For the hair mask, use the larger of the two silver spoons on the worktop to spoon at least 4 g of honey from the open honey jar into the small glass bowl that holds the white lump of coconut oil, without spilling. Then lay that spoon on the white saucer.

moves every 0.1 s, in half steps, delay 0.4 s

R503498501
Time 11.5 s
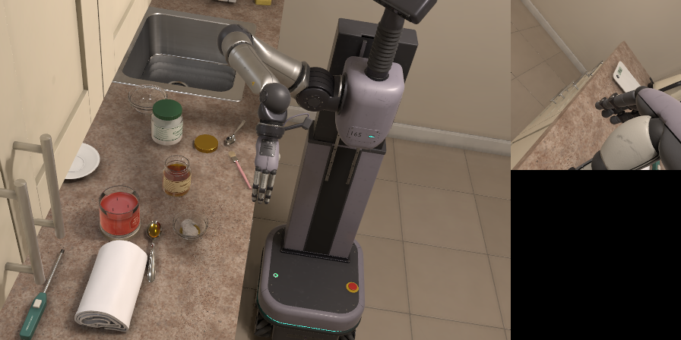C543 R533743501500600500489500401081t513490603i518589604m503590605r489590602e510707595

hold
Ri501500500r500491501
Rm501500500r500464495
Ri502500500m502500500r502447472
Rr502458456
Rr502483465
Rr501497483
Rr500499494
Rt500501500i500499500m500499500r500500495
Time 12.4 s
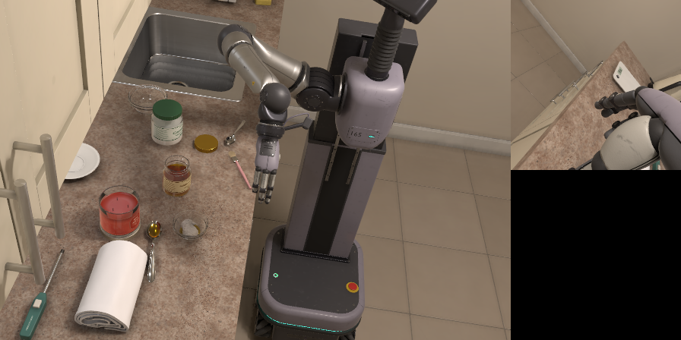C543 R533743501501600500489500401081t513490603i519589604m504590605r489551595e510707595

R492502498501496506500t500509501i500488501m500491500
R476504496505490516500t500512501i500485501m500488500e494512490
R454508491511480526500t500514501i500487500m500488500e490522480
R433510487516470537500t500511500i500496500m500489500e488528470
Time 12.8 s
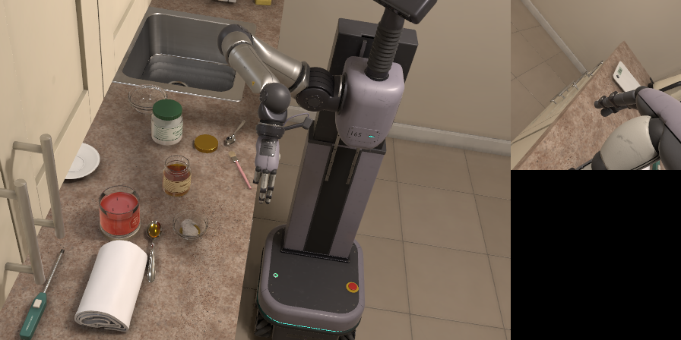C543 R533743501501600500489500401081t513489603i520589604m505590605r492533558e510707595

R415514484521460546500t500505500i500496500m500495500e492524465
R407516482527454551500i500499500m500499500e499516463
R404520482530450552500t500508500i500495500m500498500
R406520481534446552500t500501500i500499500m500499500
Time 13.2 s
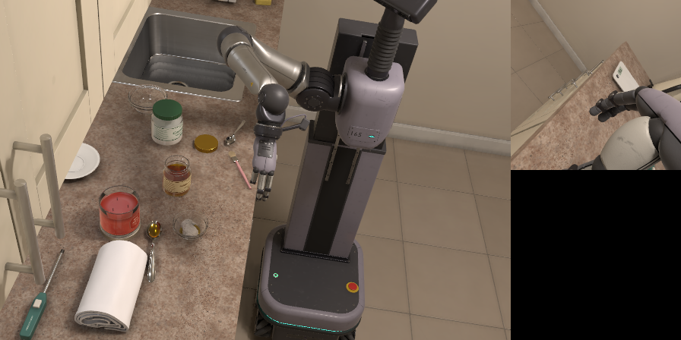C543 R530743501494600502494502400062t513501605i520574605m505578605r492534555e509709594

R410522480537444548500t500508500i500496500m500495500r500500499
R416524481537442545500t500498500i500501500m500499500r500500501
R422528480540442541500r500500501
R426530480542440538500
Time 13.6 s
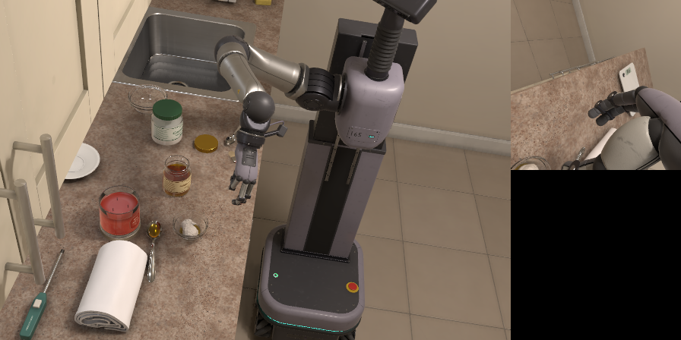C543 R512747498462592511518519404048t513510605i520570605m505572605r492534555e509712586

R431532479543440532500
R437534478546438528500
R441536477545438524500
R447540479548436520500
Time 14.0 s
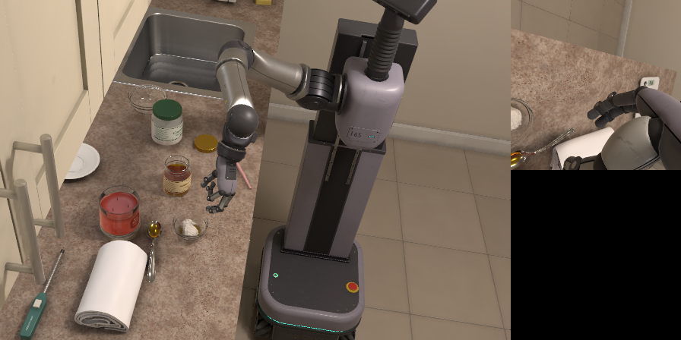C543 R497751494437577512539546420048t513510605i520570605m505570605r492534556e512711578

R452544480546436514500
R455546481546438509500
R461550482541444505500
R466554483535450504500
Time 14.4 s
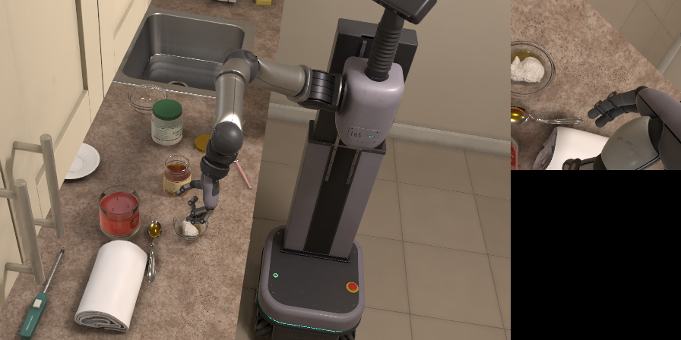C543 R485756490423563506553570452049t513509605i520570605m505571605r491534556e516713568

R474556488527460502500
R479554492520472502500
R483548496512484500500
R489538497
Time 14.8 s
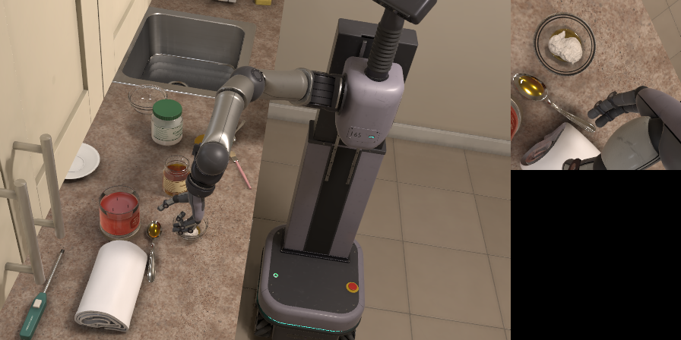C543 R478764486419559494559580490049t513509605i520570605m505571605r491534556e520719558

R493526500
hold
hold
hold
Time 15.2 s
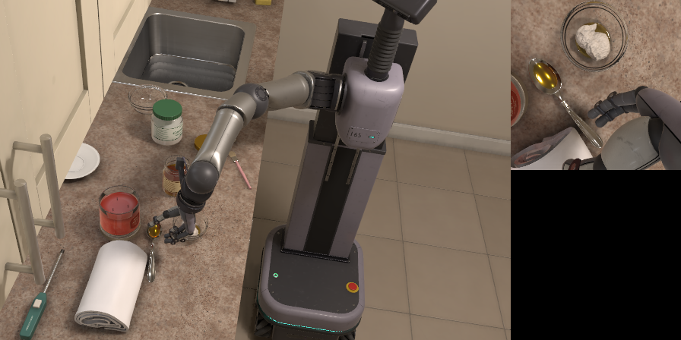C543 R474773485421560488559580509049t513509605i520570605m505571605r491534556e523725553

R504498502
hold
hold
hold
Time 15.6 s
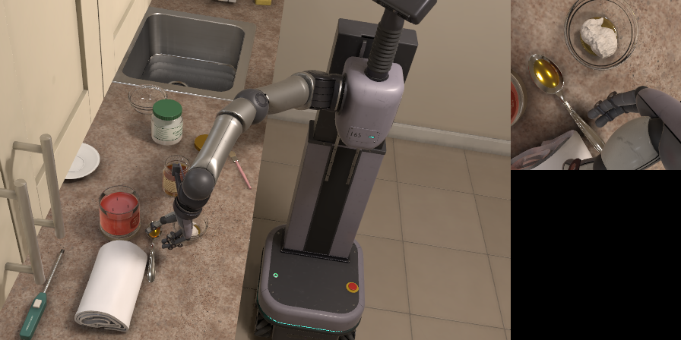C543 R473776484421560487559580509049t513509605i520570605m505571605r491534556e523726553

R499502503501498502500
R499504503
R498508504
R498510504500498500500
R497512507
R497512507
R499510506500498500500
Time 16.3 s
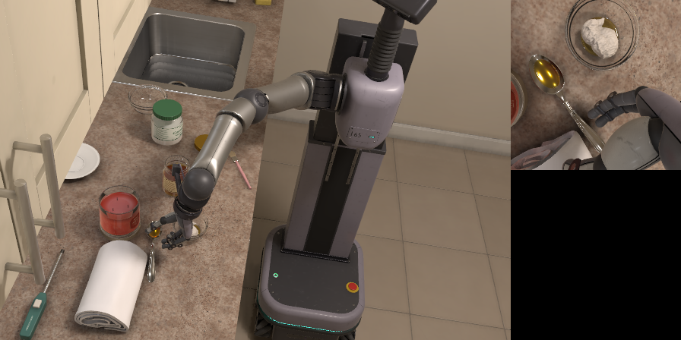C543 R473776485421559487559580510049t513509605i520570605m505571605r491534556e522726553

R498510504
R498510504500496500500
R496510505
R496510505
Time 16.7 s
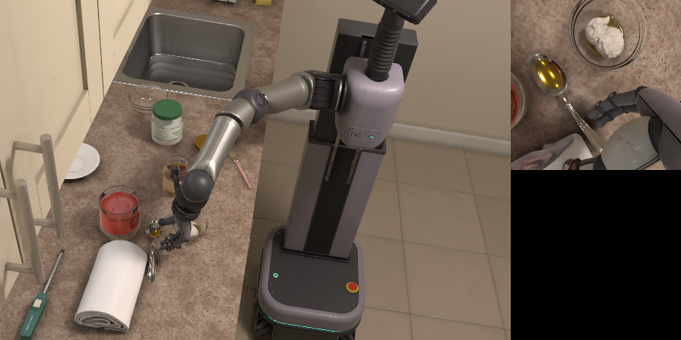C543 R472779485421559487559580510049t513509605i520570605m505571605r491534556e521727553

R496510505
R498512504500498500500
R499512503
R501512502
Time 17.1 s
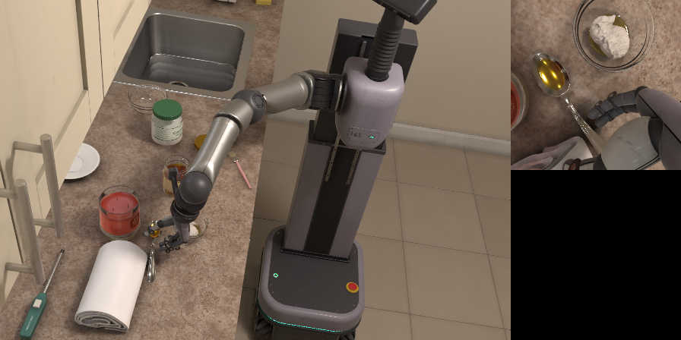C543 R471781486421560485558580511049t513509605i520570605m505571605r491534556e521728554

R501512502
R501512502
R501512502
R501510502
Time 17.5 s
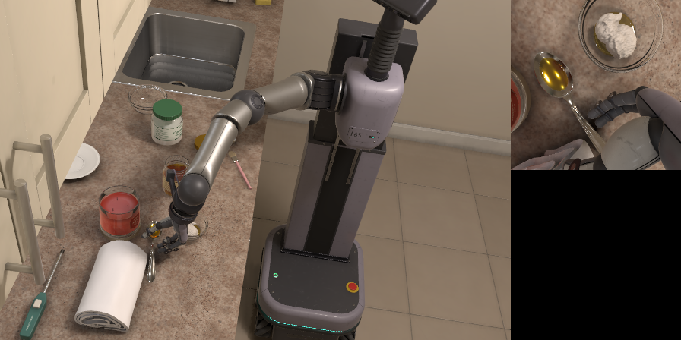C543 R470783486421560485558580512049t513509605i520570605m505571605r491534556e520729554

R501508502
R503506501
R504506502
R503506501
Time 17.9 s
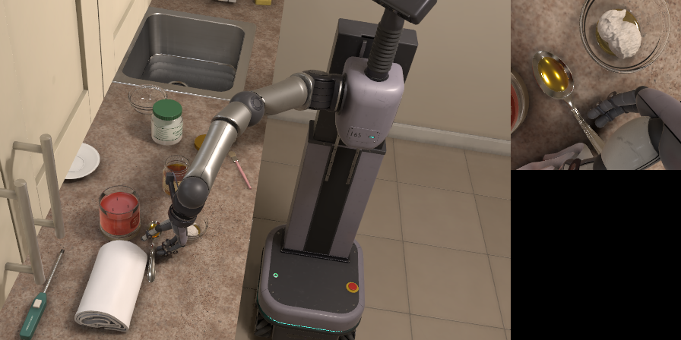C543 R470786486421560485558580512049t513509605i520570605m505571605r491534556e520730554

R501508502
R500498500
Rm500504500
Rm500505500
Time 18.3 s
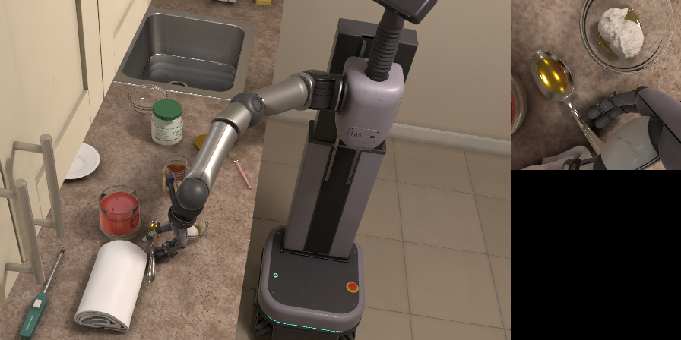C543 R470787486421560484558580512048t513509605i520570605m505568605r491534556e520730554

Rm500505500
hold
hold
R500498504m501504501
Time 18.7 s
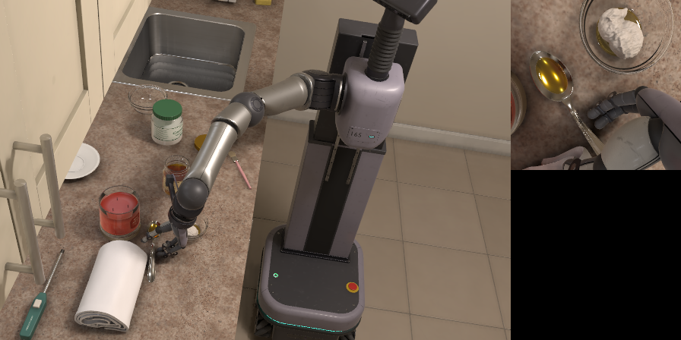C543 R470786486421560484559580512049t513509605i520570605m505569605r491534556e520730554

R497498507498500501500m501505501
R491498508
R487498506
R483500503
R485500502m500502500
Rm500501500
